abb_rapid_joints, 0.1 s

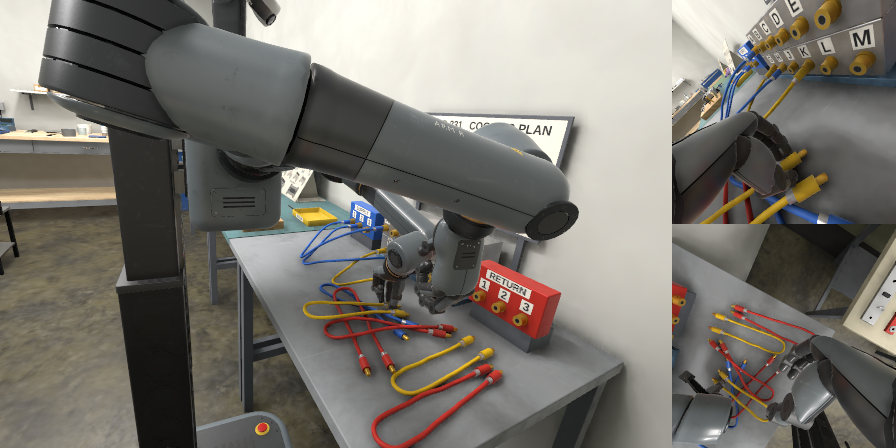R joints 92 145 -112 121 -60 78 -98, 303 -370 1061, 10 86 -49, -6 -49 -87, 48, tips 17 14 123, 26 79 124, 6 79 125, -13 40 67. L joints 82 -7 -94 54 -109 104 -25, 420 -118 837, 1 3 -100, -25 -97 -4, 24, tips 17 -27 123, 25 -68 125, 6 -67 125, -13 -40 67. Torso joints 686. Base. Camera -32 -742 1279, 40 87 -30, 92 -39 8
T_ROB_R: MoveAbsJ [91.9,144.5,-111.7,121.1,-60.1,77.8,-97.7], vmax, fine, tool0;
T_ROB_R: g_MoveTo 47.8;
T_ROB_R: Set_thumb [17.0,14.4,123.3];
T_ROB_R: Set_index [26.5,78.8,124.4];
T_ROB_R: Set_middle [5.6,78.6,124.6];
T_ROB_R: Set_ring [-13.1,40.1,66.5];
T_ROB_L: MoveAbsJ [82.3,-7.4,-93.7,53.5,-108.7,103.9,-25.4], vmax, fine, tool0;
T_ROB_L: g_MoveTo 23.9;
T_ROB_L: Set_thumb [17.1,-27.1,123.2];
T_ROB_L: Set_index [25.4,-67.7,124.6];
T_ROB_L: Set_middle [5.6,-67.3,124.7];
T_ROB_L: Set_ring [-13.1,-40.0,66.8];
Set_torso [685.9];
Set_base [0.0,0.0,0.0];

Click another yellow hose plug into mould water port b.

T_ROB_R: MoveAbsJ [91.9,144.2,-111.6,120.9,-60.0,77.9,-97.6], vmax, fine, tool0;
T_ROB_R: g_MoveTo 48.0;
T_ROB_R: Set_thumb [17.1,14.2,123.3];
T_ROB_R: Set_index [26.1,79.0,124.4];
T_ROB_R: Set_ring [-13.2,40.1,66.3];
T_ROB_L: MoveAbsJ [81.9,-8.1,-94.3,52.2,-108.9,103.9,-25.9], vmax, fine, tool0;
T_ROB_L: g_MoveTo 18.4;
T_ROB_L: Set_thumb [17.1,-31.1,124.2];
T_ROB_L: Set_index [25.4,-62.7,124.6];
T_ROB_L: Set_middle [5.6,-62.3,124.7];
T_ROB_L: Set_ring [-13.1,-39.8,67.3];
